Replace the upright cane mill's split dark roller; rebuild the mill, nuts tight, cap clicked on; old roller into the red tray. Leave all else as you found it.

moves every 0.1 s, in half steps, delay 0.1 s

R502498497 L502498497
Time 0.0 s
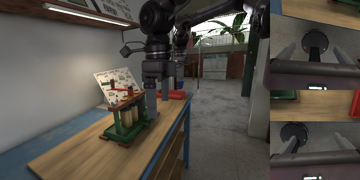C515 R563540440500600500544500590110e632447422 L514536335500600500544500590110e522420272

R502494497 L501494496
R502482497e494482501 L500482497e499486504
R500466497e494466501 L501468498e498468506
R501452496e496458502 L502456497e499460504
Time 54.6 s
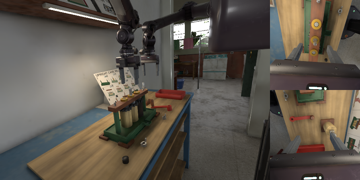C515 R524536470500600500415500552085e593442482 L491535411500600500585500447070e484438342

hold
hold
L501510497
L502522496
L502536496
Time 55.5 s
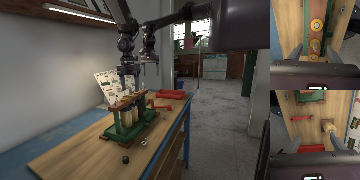C515 R524536470500600500415500552085e593442482 L491546411500600500585500447070e484445344

L501542497
L501534497
L501524497
L501512497
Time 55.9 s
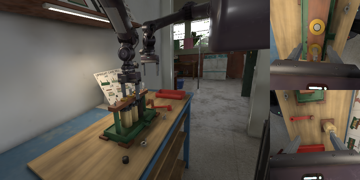C515 R524536470500600500415500552085e593442482 L491554411500600500585500447070e484449345

hold
hold
L502498496500500500460
L502498496500500500460
L501498497500500500460
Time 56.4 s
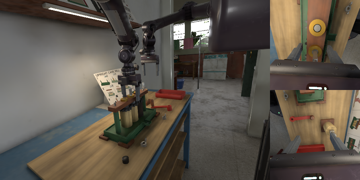C515 R524536470500600500415500552085e593442482 L491555411500600500585500447070e484451345

hold
L501498497500500500460
L502500496500500500460
L502500496500500500490
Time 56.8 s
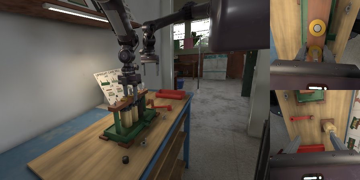C515 R524536470500600500415500552085e593442482 L491555411500600500585500447043e484451346

L502500496500500500490
L502500496500500500490
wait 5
L501492497
L501484497e502486499
L501474497
L501470497
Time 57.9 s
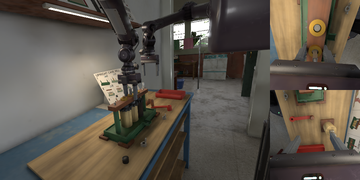C515 R524536470500600500415500552085e593442482 L491554411500600500585500447043e484449345

L501468497
L501468497
L501470497
L501472497
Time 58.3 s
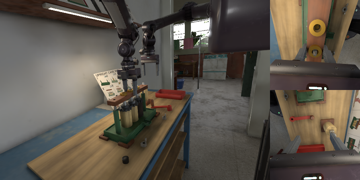C515 R524536470500600500415500552085e593442482 L491548411500600500585500447043e484446344

L501468497
L501462497
L501458497
L500458496
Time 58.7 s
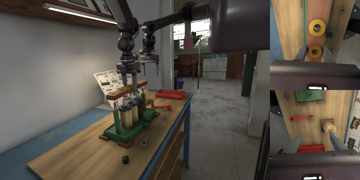C515 R524536470500600500415500552085e593442482 L491541411500600500585500447043e484443343

L502464496
L501472497
L501484497
hold
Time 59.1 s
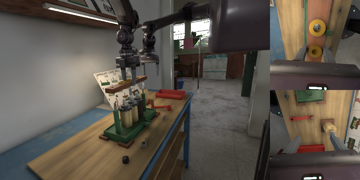C515 R524536470500600500415500552085e593442482 L491534411500600500585500447043e484439341

hold
L495496487
R501498495 L487496473e492492479
R496498486 L474496452e487492461
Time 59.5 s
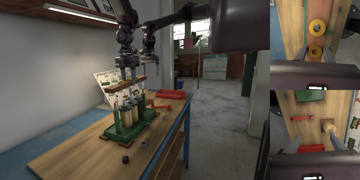C515 R524536470500600500415500552085e593442482 L489534409500600500585500447043e483438339

R490502476 L463496433e484494445
R479504457 L452496419e483496431
R468506438 L448496412e486496425
R461510425 L447496410e492496426
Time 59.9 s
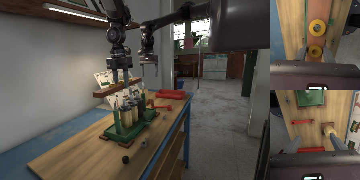C515 R519537461500600500415500552085e586442481 L479534392500600500585500447043e480437323

R457512419 L449496414e496498426
R458510416 L454496421e500500433
R458510416 L460496428e503500445
R458512416 L472496449e502500464
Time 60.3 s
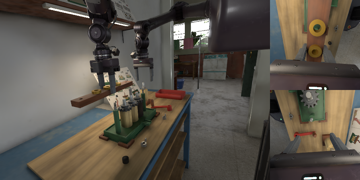C515 R510540445500600500415500552085e575443476 L469535376500600500585500447043e479436310

R459512418 L486496471e501502481
R462510427 L495496487e500504496
R468508438 Le500500504
R481506456
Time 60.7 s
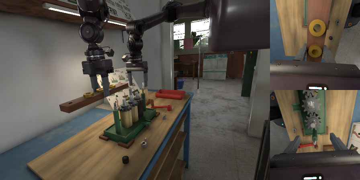C515 R500543426500600500415500553085e557446465 L466535370500600500585500447043e480437303

R489502474
R496500489
hold
hold
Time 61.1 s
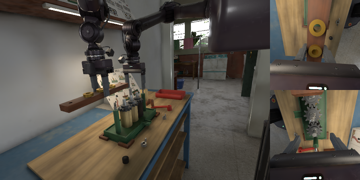C515 R498543423500600500415500552085e554446462 L466535370500600500585500447043e480436303

hold
hold
R505498501 L504494502
R506498503
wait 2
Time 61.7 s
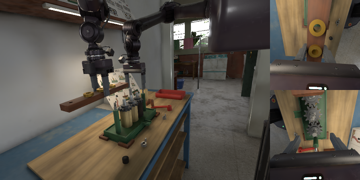C515 R498543423500600500415500552085e555446462 L466534371500600500585500447043e480436304

L504496500
hold
R504504500
R505514501
R505526501
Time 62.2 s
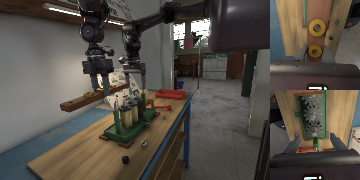C515 R498545423500600500415500552085e555447463 L466535371500600500585500447043e480436304

R506536503
R508542502500502500500
R504540500
R504538500
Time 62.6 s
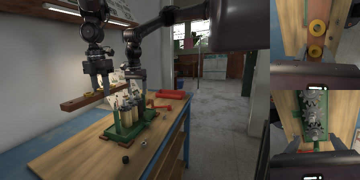C515 R499553423500600500415500553085e554451462 L466535371500600500585500447043e480436304

R504536500
R504534500e490514492
R503526501
R503516501
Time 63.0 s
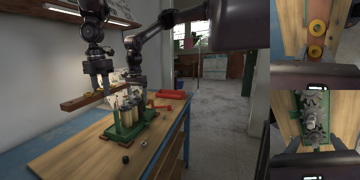C515 R499561423500600500415500553085e553455461 L466534371500600500585500447043e480436304

hold
R503500501
R503498501500500500460
R504498500500500500460
R504498500500500500460
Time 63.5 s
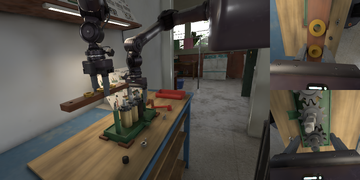C515 R499563423500600500415500553085e552457461 L466535371500600500585500447043e480436304

R503498501500500500460
R503498501500500500460
R502498499500500500490
R502498499500500500490
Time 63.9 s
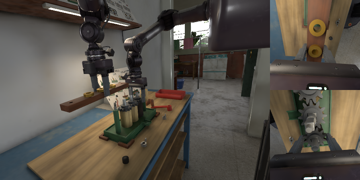C515 R499562423500600500415500553064e552456461 L466535371500600500585500447043e480436304

R504498500500500500490
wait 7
R503498498
hold
hold
R504488500
R504478500
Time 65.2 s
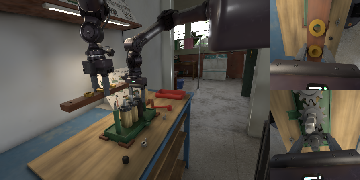C515 R499562423500600500415500553064e552456460 L466535371500600500585500447043e480436304

R502470499
R503464498
R504458500
R503454501
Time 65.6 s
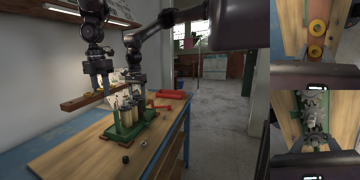C515 R499557423501600500415501553064e553454461 L466535371500600500585500447043e480436304

R501446502
R503442505
R507456524500504500500
R510472550500506500500e526482520
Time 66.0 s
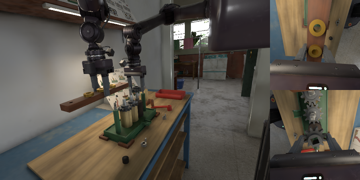C515 R499546423500600500415500553064e555448463 L466535371500600500585500447043e480436304

R515490577500510500500e535488528
R517500597500514500500 L504494502
R518506605500514500500
R518508605500514500500
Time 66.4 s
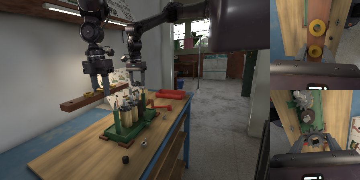C515 R501543439501600500420501559064e563446469 L466534371500600500585500447043e480436304

R518506605501514502500
R518504603501514502500e533502520
R517504597500514500500e518502510
R515504584500512500500e511506507
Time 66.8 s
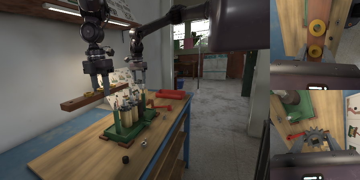C515 R505545463500600500426500568064e572447476 L466534371500600500585500447043e480436304

R510502561501508502500e507506505
R508500537503506501500
R505498516
hold
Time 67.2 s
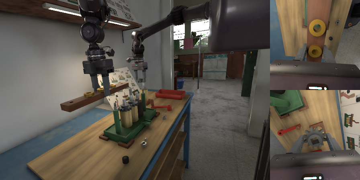C515 R506547477500600500431500573064e576447478 L466535371500600500585500447043e480436304

R503496498500500500500
R503496498
hold
R509498507
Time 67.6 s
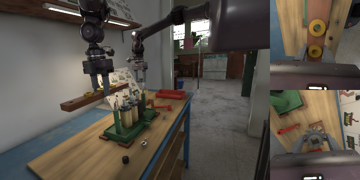C515 R507547478500600500431500573064e576447478 L466534371500600500585500447043e480436304

R516500519
R524502532
R528504539
R522512529
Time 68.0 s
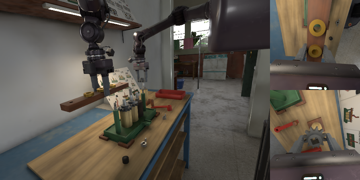C515 R511548485500600500432500573064e579448479 L466534371500600500585500447043e480436304

R513520514
R506524503
R503524498
R502524496
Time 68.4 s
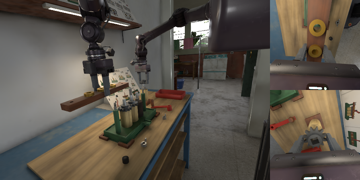C515 R512553487500600500432500573064e580450480 L466534371500600500585500447043e480436304

R502522496
R503520498
R502514499
R503512498
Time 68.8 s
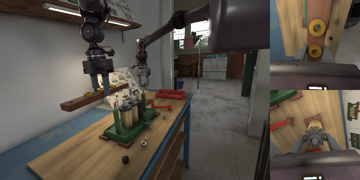C515 R512559487500600500432500573064e578454479 L466534371500600500585500447043e480436304

R502510496
hold
R503498498
hold
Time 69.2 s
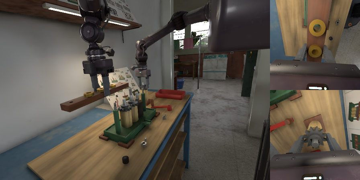C515 R512560487500600500432500573064e578455479 L466534371500600500585500447043e480436304

hold
hold
hold
R502496496
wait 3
R502504496
R502510496
R503512498
R503514498500500500516e485506495
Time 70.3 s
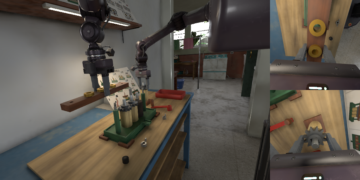C515 R512562486500600500432500573064e577456479 L466534371500600500585500447043e480436304

hold
hold
hold
hold
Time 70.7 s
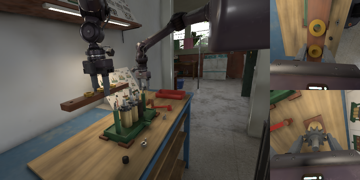C515 R512564486500600500432500573075e576456479 L466534371500600500585500447043e480436304

hold
R502498499
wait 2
R503484498
R503468498
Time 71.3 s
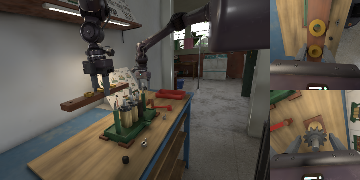C515 R512564486501600500432500573080e577455479 L466534371500600500585500447043e480436304

R502442499
R501424495
R498424480500498500500
R493440460500494500460
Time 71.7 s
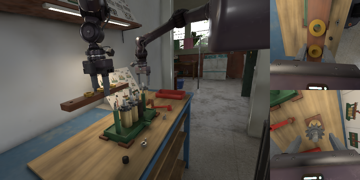C515 R512552486500600500432500573080e579450480 L466534371500600500585500447043e480436304

R483466431500492500500e476480486
R476488407499490498500e461490481
R477498398499488498500e455498478
R480498394500488500500
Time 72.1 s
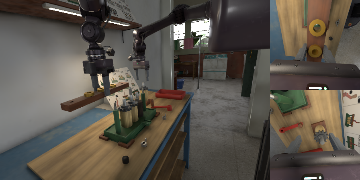C515 R508544472500600500427500569075e577446478 L466534371500600500585500447043e480436304

R482498395500486500500
R483500396500486500500
R483500396498488501500
R483500396498488501500e447502461
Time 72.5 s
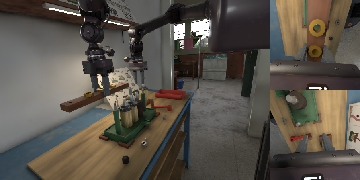C515 R503544449501600500421500561040e567446473 L466534371500600500585500447043e480436304

R485500402500488500500e447500457
R486500413500490500500e453504460
R491500438498494501500
R497500463498496501500
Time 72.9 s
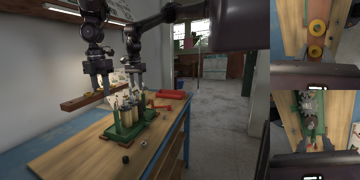C515 R499544426501600500416500553040e555447463 L466534371500600500585500447043e480436304

R502498483
hold
hold
hold
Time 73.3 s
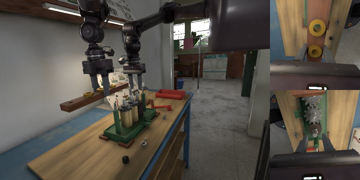C515 R498545422500600500415501553040e554447462 L466534371500600500585500447043e480436304

hold
hold
R504500502
hold
hold
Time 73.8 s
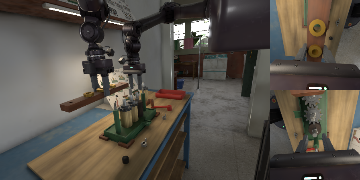C515 R498545423500600499415501553040e555447462 L466535371500600500585500447043e480436304

R503498501
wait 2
R505508501
R506518503
R506526503
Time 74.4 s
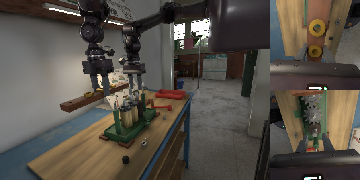C515 R498545423500600499415501553040e554447462 L466534371500600500585500447043e480436304

R505528501
R505530501
R504528500
R504524500
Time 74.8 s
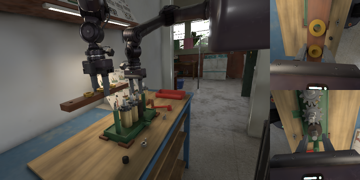C515 R499552423500600499415501553040e554451462 L466534371500600500585500447043e480436304

R503518501
R504510500
hold
hold
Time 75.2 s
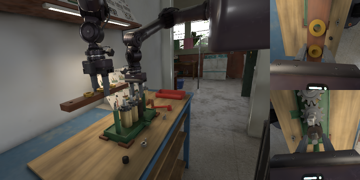C515 R499556423500600499415501553040e553454462 L466535371500600500585500447043e480436304

R503498501501500502460
hold
hold
hold
